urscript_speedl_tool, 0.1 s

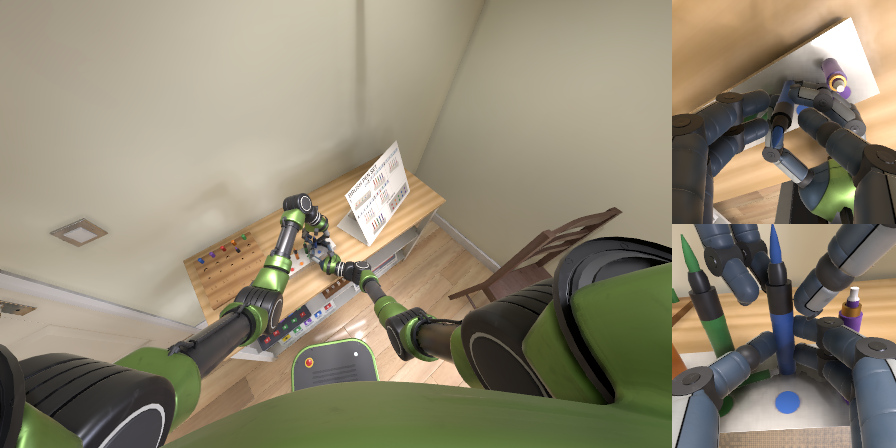R -88 874 453, -59 10 80, 81 0 59, 8, tips 0 -12 145, 12 12 146, -12 13 145. L -89 830 458, -14 99 0, 99 14 0, 21, tips 0 19 145, 12 -19 147, -12 -18 146. Base. Camera 939, 0 84 54, 100 0 0

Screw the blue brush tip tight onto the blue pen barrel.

speedl(in_tool([0.000, 0.000, 0.000, 0.00, 0.00, 0.00]), a=5) # right
rq_move(255) # right
set_thumb([0.000, 0.000, 0.000]) # right
set_index([0.000, 0.000, 0.000]) # right
set_middle([0.000, 0.000, 0.000]) # right
speedl(in_tool([0.005, -0.001, 0.005, -0.03, -0.19, -1.80]), a=5) # left
rq_move(217) # left
set_thumb([0.000, -0.020, 0.005]) # left
set_index([0.000, 0.024, 0.000]) # left
set_middle([0.000, 0.025, 0.000]) # left
set_base([0.000, 0.000, 0.00])
